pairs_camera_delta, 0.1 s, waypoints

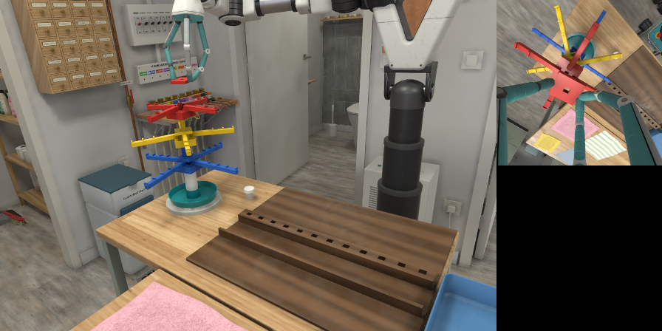R -156 -235 907, -1 98 19, 89 9 -44, 28, tips 0 -52 199, 4 3 199, -3 3 199. Base. Camera 1339, -7 -92 -38

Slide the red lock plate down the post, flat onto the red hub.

position x=-16 y=+22 z=+3 rotation rx=+0.4 ry=+3.5 rz=+2.1 grip=+19 thumb thumb_x=+0 thumb_y=+30 thumb_z=-4 index index_x=-32 index_y=-19 index_z=-18 middle middle_x=+34 middle_y=-20 middle_z=-20 | base forward=+0 left=+0 turn_left=+0.0
